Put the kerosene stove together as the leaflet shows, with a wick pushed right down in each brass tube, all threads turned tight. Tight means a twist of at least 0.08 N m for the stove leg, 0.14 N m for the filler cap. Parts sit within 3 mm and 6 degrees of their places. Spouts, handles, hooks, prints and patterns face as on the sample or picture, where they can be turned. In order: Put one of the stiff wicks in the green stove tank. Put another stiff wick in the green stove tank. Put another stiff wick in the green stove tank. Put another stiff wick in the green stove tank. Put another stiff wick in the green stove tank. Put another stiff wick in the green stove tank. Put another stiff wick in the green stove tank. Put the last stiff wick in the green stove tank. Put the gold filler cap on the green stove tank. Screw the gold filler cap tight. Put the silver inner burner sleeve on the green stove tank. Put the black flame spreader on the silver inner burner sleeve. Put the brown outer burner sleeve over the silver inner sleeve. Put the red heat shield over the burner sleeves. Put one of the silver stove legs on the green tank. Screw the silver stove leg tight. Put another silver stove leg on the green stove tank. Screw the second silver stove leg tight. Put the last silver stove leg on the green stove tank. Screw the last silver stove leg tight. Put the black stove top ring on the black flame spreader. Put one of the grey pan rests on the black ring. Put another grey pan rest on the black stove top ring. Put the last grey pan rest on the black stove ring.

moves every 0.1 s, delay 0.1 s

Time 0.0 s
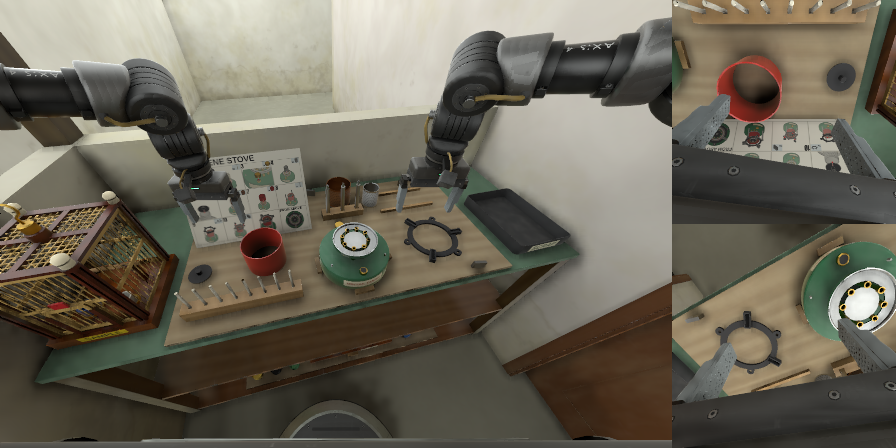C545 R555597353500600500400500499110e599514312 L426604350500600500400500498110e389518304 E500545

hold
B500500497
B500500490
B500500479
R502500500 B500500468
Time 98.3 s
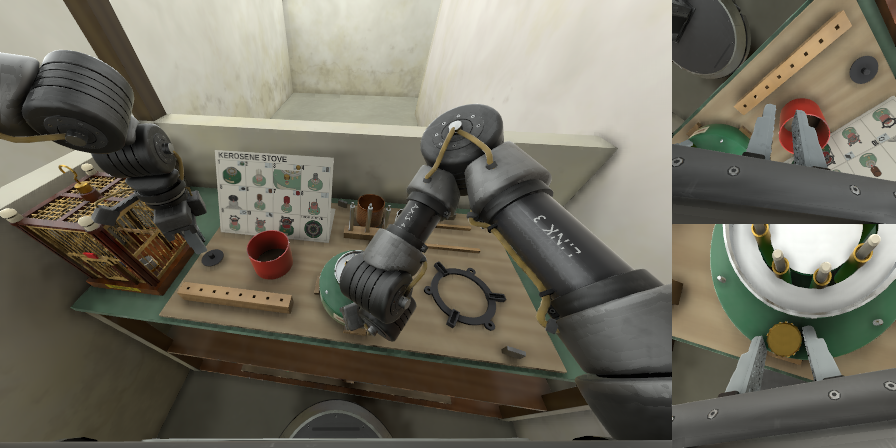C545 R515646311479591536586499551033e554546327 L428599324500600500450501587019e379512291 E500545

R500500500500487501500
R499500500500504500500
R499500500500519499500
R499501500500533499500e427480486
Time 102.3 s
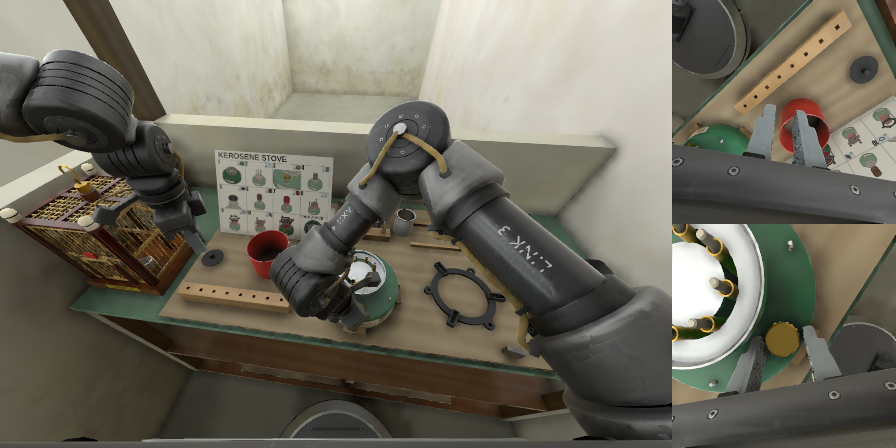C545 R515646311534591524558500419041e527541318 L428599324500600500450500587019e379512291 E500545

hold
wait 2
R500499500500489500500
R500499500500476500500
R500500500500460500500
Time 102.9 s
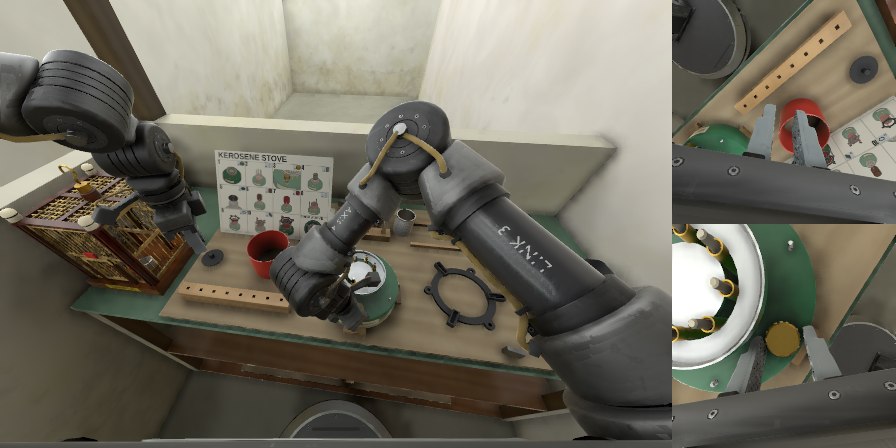C545 R515646311532591527565500424041e526541318 L428599324500600500450501586019e379512291 E500545

R500500500500450500500
R501500500500445500500
R501500500500444500500e523500510
R500500499500446500500
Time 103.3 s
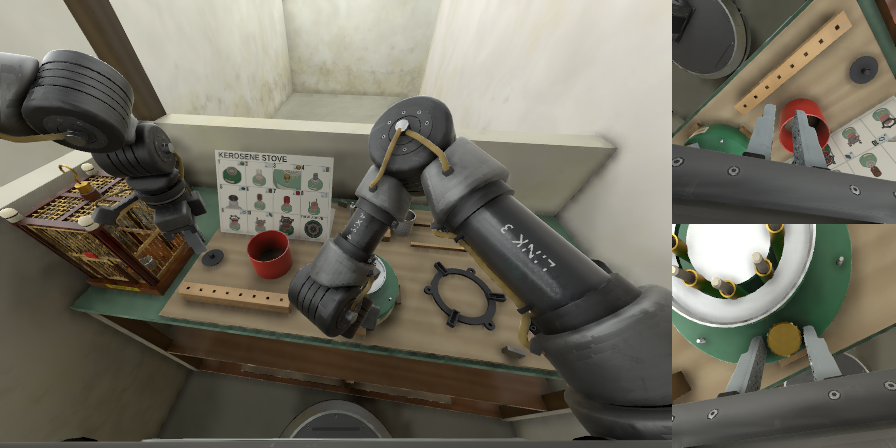C545 R515646311506591541599499488041e531540320 L428599324500600500450501586019e379512291 E500545

R500500500500448501500
R500500500501454501500
R501500501501462501460
R501500500501475500500
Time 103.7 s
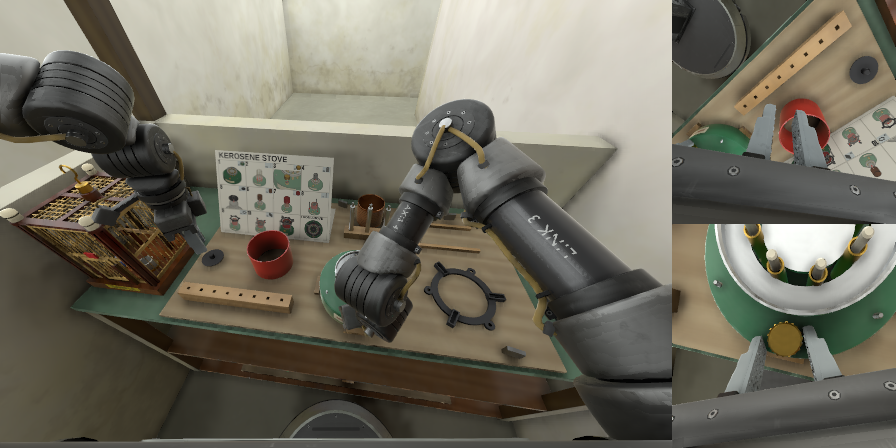C545 R515647311482591538591500542041e554546327 L428599324500600500450501586019e379512291 E500545

R500499500500487500500
R499500499500504500500
R499500499500519500500
R499500499500533499500e428479486
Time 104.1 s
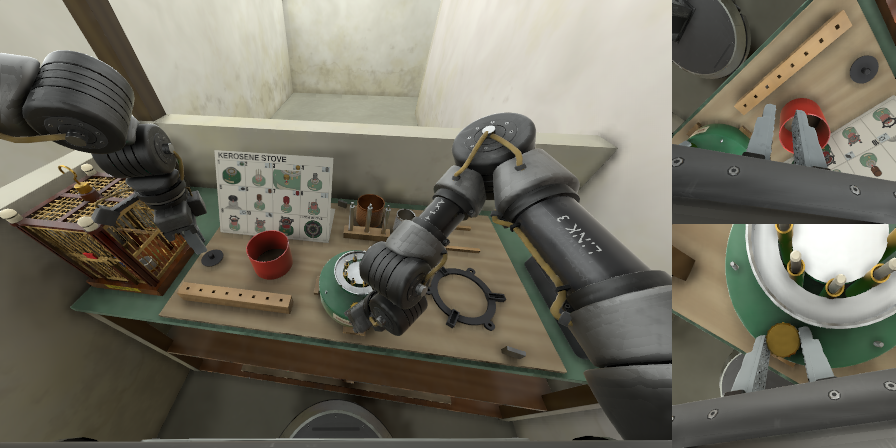C546 R515647311478590537586500552033e554546327 L428599324500600500450501587019e379512291 E500545

R499500499499543500500
R499500499499550500500
R500500500500554500500
R500500500500557500500
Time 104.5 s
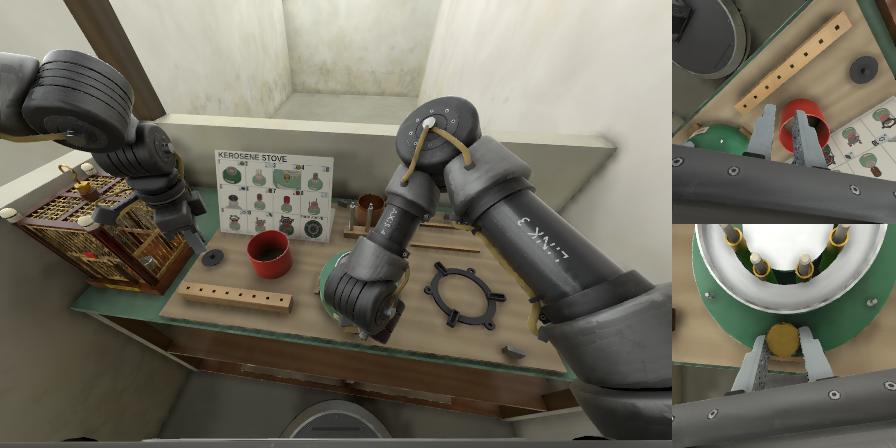C545 R515646311505591542599500488033e531540320 L428599324500600500450501586019e379512291 E500545

R500500500500557500500e479498490
R500500499500552500500
R500500499501543500500
R500500499501530500510
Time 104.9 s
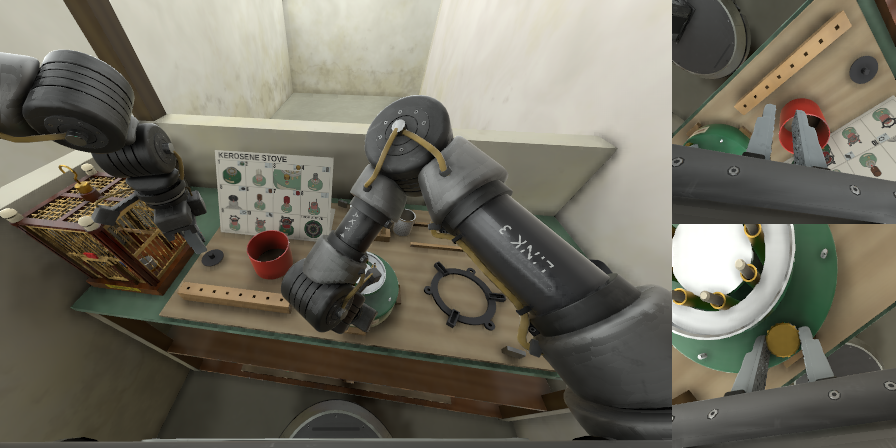C545 R515647311528591531574500433033e526540317 L428599324500600500450501586019e379512291 E500545

R500500499500517500508
R500500500500501500500
R500500500500485500500
R500500500500469500500
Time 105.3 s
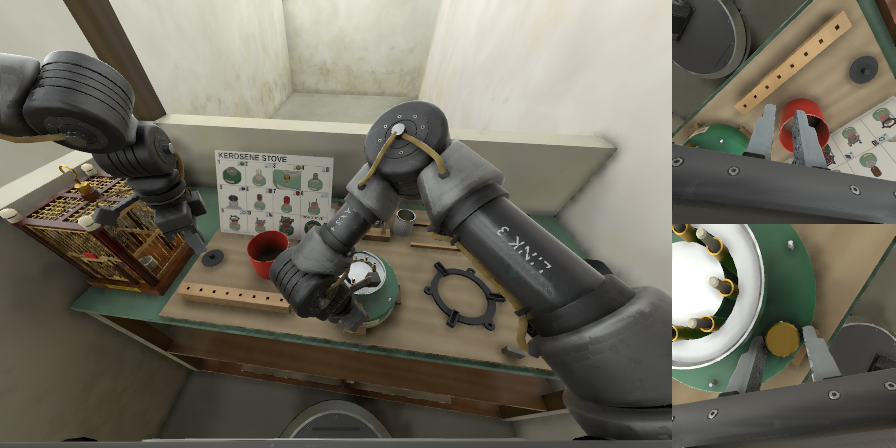C545 R515647311533591526562500421041e526541318 L428599324500600500450501586019e379512291 E500545

R500499500500455500500
R500499500500447500500e506495502
R501500500500444500500
R501500500500444501500
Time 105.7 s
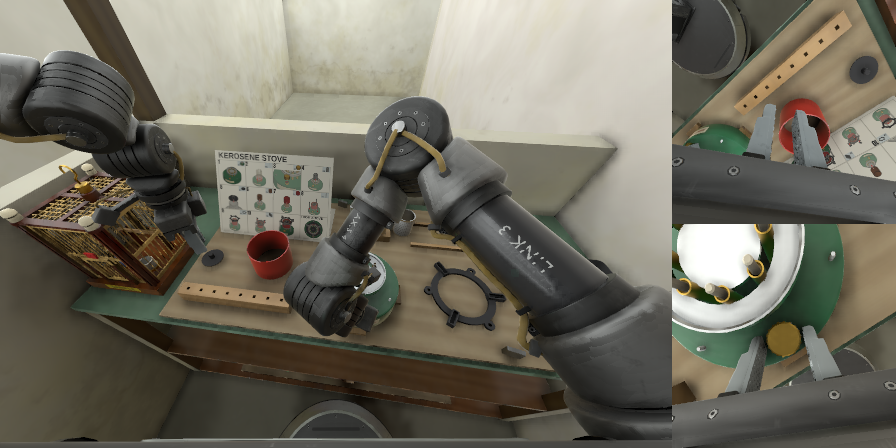C545 R515647311514591540595499469041e528540319 L428599324500600500450501586019e379512291 E500545

R501500500500447501500
R500500500500451501500
R500500500501458500500e570515518
R500500500501468500460
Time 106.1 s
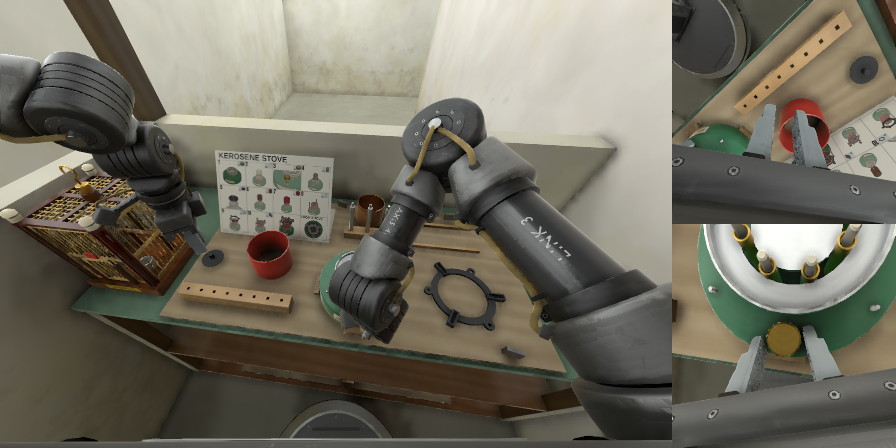C545 R515647311485591539593500537041e551545326 L428599324500600500450501586019e379512291 E500545

R500499500501481500500
R499499500500495500500
R499500500500512500500
R499500500500527500500
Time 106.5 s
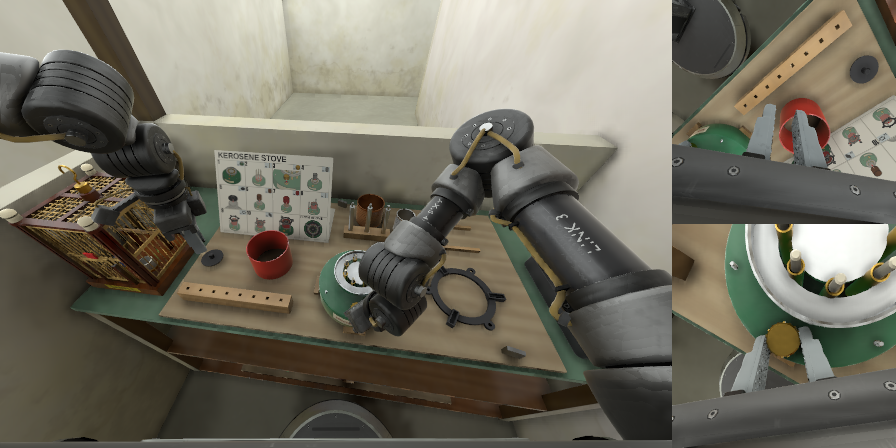C545 R515647311477591536584500555033e556546327 L428599324500600500450500587019e379512291 E500545

R499500500500538500500
R499500500500546500500
R499500500500551500500
R500500500500555500500e459492482
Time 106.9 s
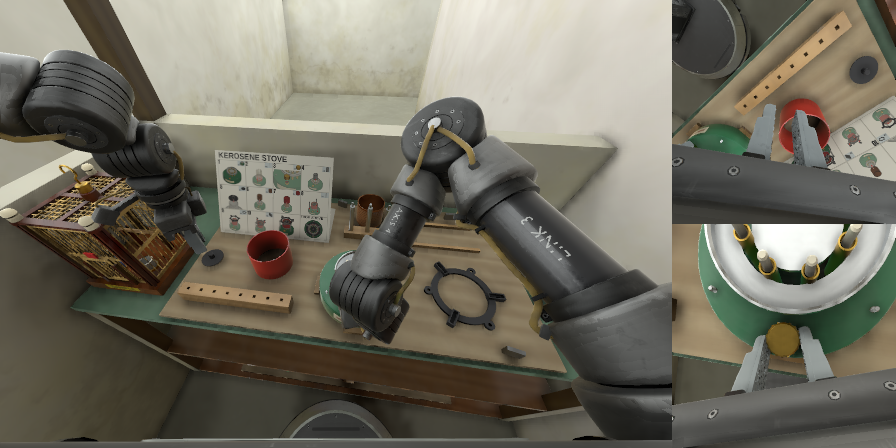C545 R515647311501591542600500498033e532540320 L428599324500600500450501586019e379512291 E500545

R500500500500557500500
R500500500500556500500
R500500500500548500500
R500500500500536500510
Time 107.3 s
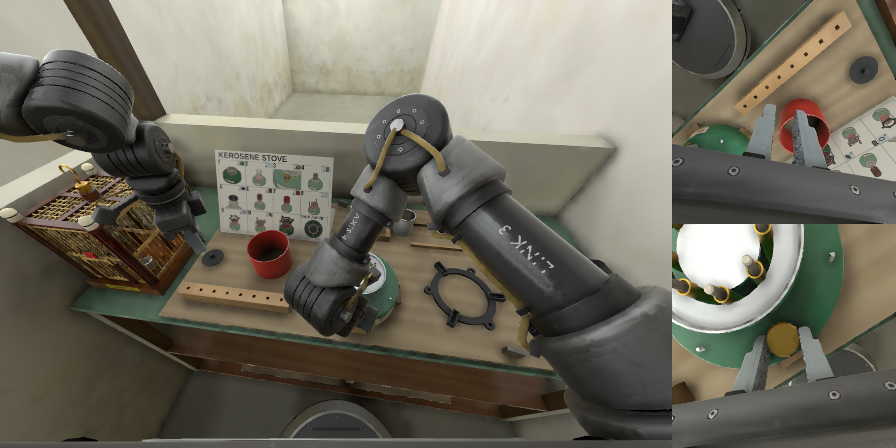C545 R515647311529591531574499433033e526540317 L428599324500600500450501586019e379512291 E500545

R500500500500523500508
R500500500500511500500
R500500499500504500500
hold
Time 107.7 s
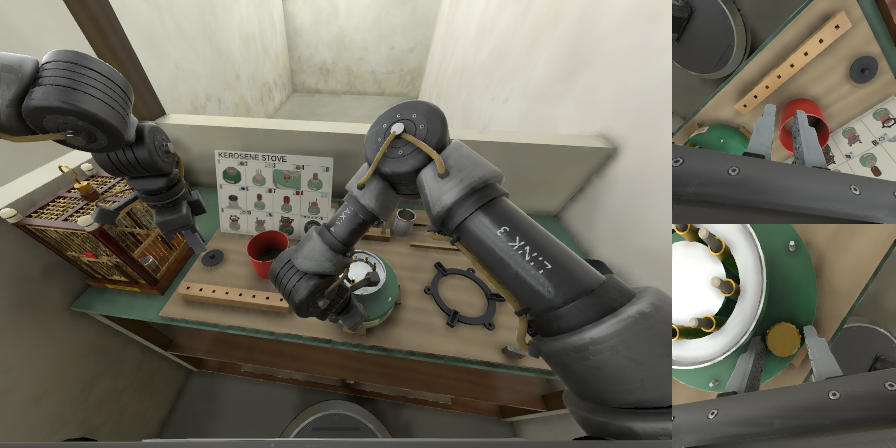C545 R515647311535591524559499419040e526541318 L428599324500600500450501586019e379512291 E500545

hold
hold
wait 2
R500500500500489500500e497495498
R500500500500476501500
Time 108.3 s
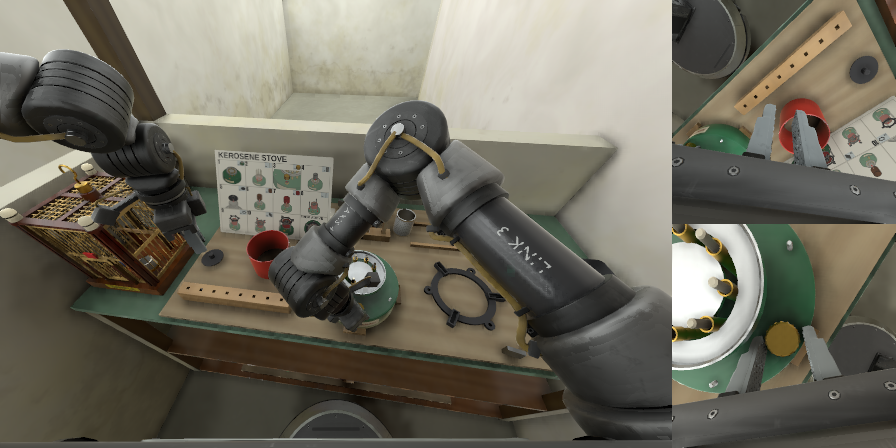C545 R515647311534591525561499421041e526541317 L428599324500600500450501586019e379512291 E500545

R500500500500460500500
R501500500500450500500
R501500500500445500500
R501500500500444501500
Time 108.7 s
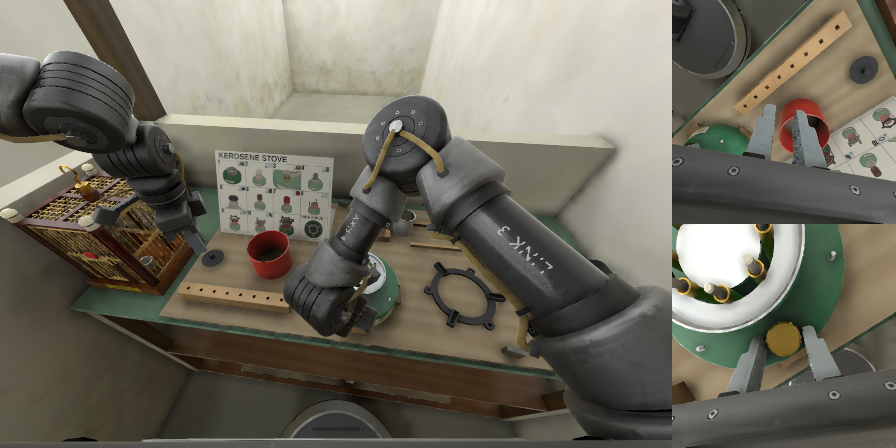C545 R515647311510591541598499478041e527540318 L428599324500600500450501586019e379512291 E500545

R500500500500446501500e537505515
R500500499500447500500e562518523
R500499500501455500500
R501500501501463500460
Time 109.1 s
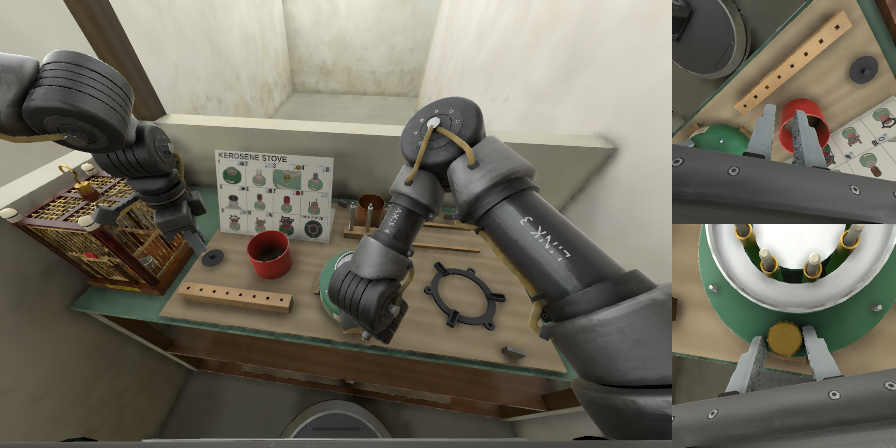C545 R515647311485591539593499537041e547544326 L428599324500600500450501586019e379512291 E500545

R501500501501475501500
R500500500500487500500
R499499499500504500500
R499499500499519500500
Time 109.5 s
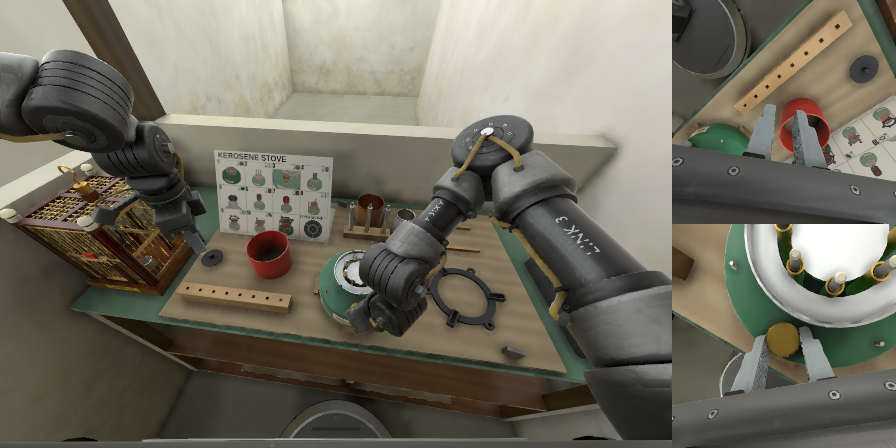C546 R515647311477590536584500554033e560548328 L428599324500600500450500587019e378512291 E500545

R499500500499533500500
R499500500500543500500
R499500500500550499500
R499500500500553500500
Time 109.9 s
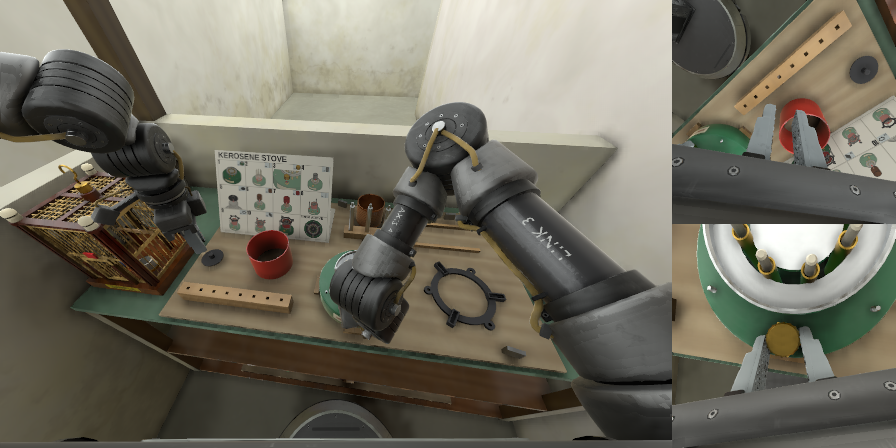C545 R515647311501591542600499498033e536543322 L428599324500600500450501586019e379512291 E500545

R500500500500556500500
R500500500501557500500
R500500500501553500500
R500500500501543500500
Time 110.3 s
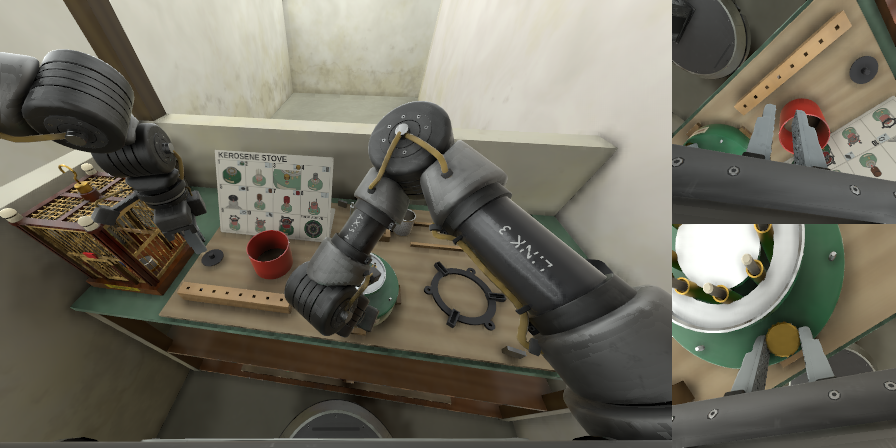C545 R515647311529591531574499433033e527542318 L428599324500600500450501586019e379512291 E500545

R500500500500530500510
R500500500500517500508
R500500500500501501500
R500500500500485501500
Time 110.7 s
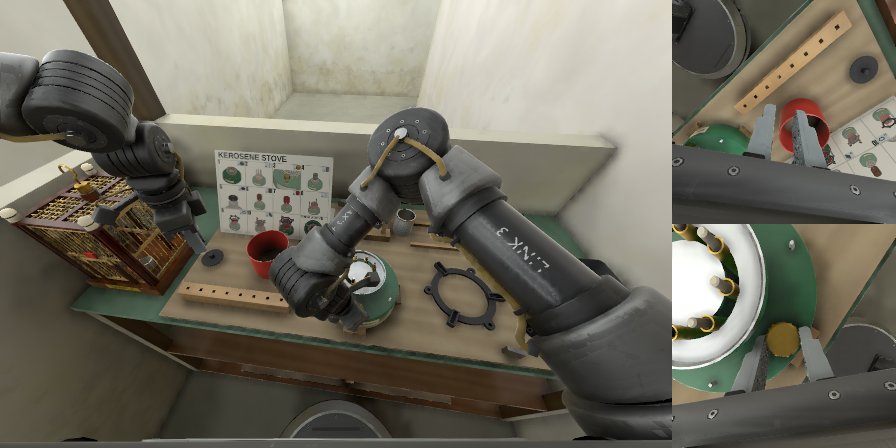C545 R515647311534591525560499420033e528543319 L428599324500600500450501587019e379512291 E500545

R500500500500468500500
R500499500501455500500
R500499499501447500500e505494502
R501500499500445500500
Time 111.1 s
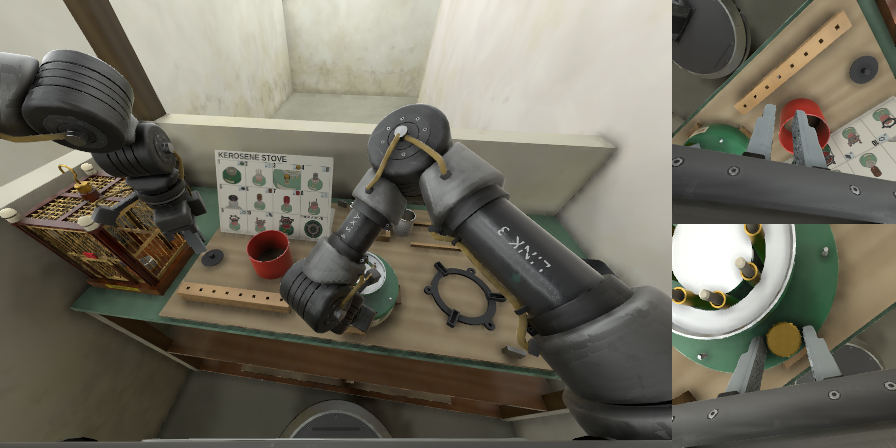C545 R515647311513591540595500470041e528542319 L428599324500600500450501586019e379512291 E500545

R501500499500445500500
R501500500500447500500
R500500500500451500500
R500500501500458500500
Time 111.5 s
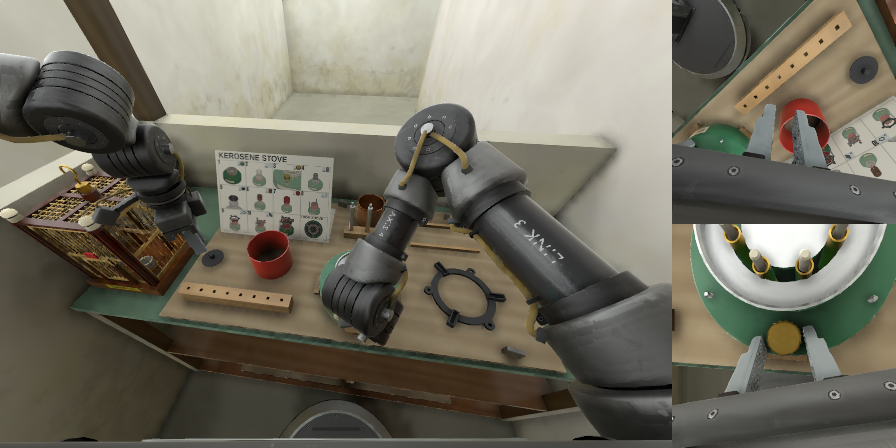C545 R515647311485591539593499536041e544545325 L428599324500600500450501586019e379512291 E500545

R500500501500468501460
R500499501500481501500e544510506
R500500500500495500500
R499500499500511500500
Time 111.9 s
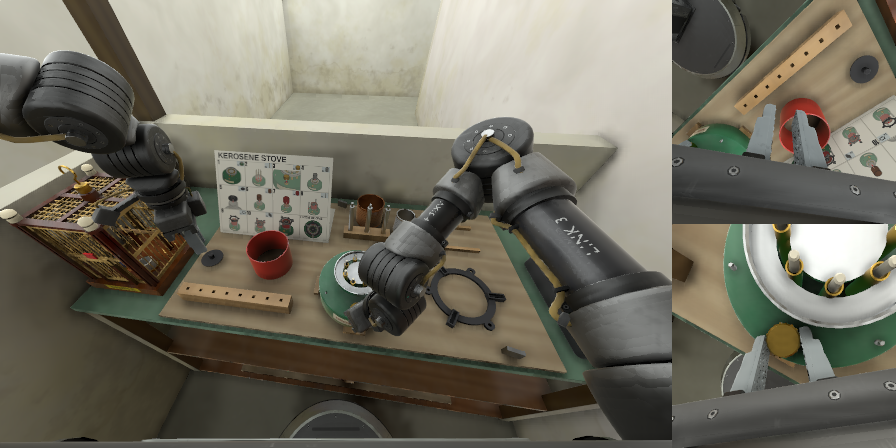C545 R514647311477591535584500554033e561549328 L428599324500600500450500587019e378512291 E500545

R499500499500526499500
R499500499500539500500
R499500499500547500500
R500500499500552500500
